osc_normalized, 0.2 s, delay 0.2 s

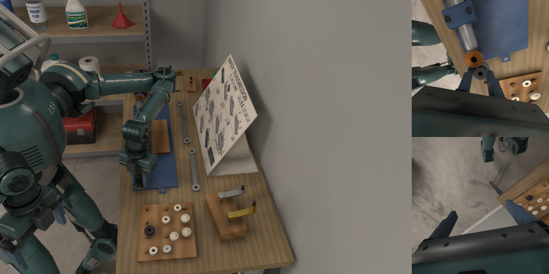R 338 -261 258, 0 0 -100, 0 100 0, 110. L 342 127 60, 0 -1 -100, 100 -1 0, 31. Base. Camera 795 -545 928, -25 72 -65, 93 36 4

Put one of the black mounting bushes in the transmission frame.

[0.000, 0.000, 0.000, 0.000, 0.000, 0.000, -1.00, 0.000, 0.000, 0.009, 0.004, 0.004, 0.001, 0.17, 0.000, 0.000, 0.000]
